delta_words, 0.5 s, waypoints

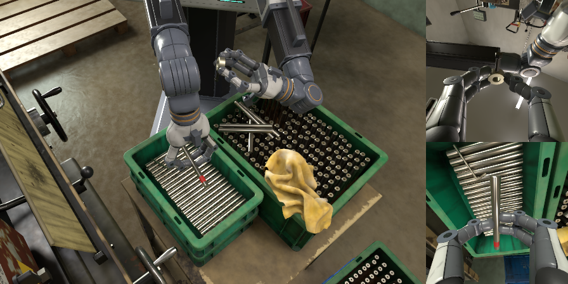R -28 678 404, 8 98 -15, 86 1 51, 5, tips 0 -12 129, 12 10 129, -12 9 131. L 37 514 555, -87 -49 -8, 12 -5 -99, 19, tips 0 19 145, 12 -17 145, -12 -18 145. Camera 1617, 2 82 57, 100 -3 0

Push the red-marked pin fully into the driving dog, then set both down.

R right 33 up 156 away 49 tipaway 1 ccw 32 tipleft 5 close 5t500517489i500488492m500483488 L right 0 close 15t500473487i500522490m500524489
